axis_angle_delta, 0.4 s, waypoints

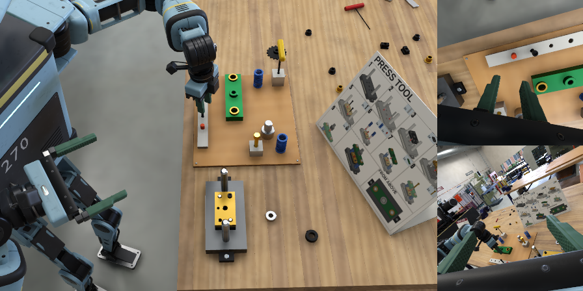R 410 -86 455, 55 83 -9, 77 -55 -33, 110. L 398 354 144, 1 0 -100, 8 100 0, 32. Base. Camera 771 -382 1102, -24 52 -82, 93 38 -3

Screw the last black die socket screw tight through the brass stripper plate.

right position: 0.0 0.0 0.0
left position: -3.6 4.9 -5.7; rotation: -0.01 0.00 1.00 17.7
base: 0.0 0.0 0.0
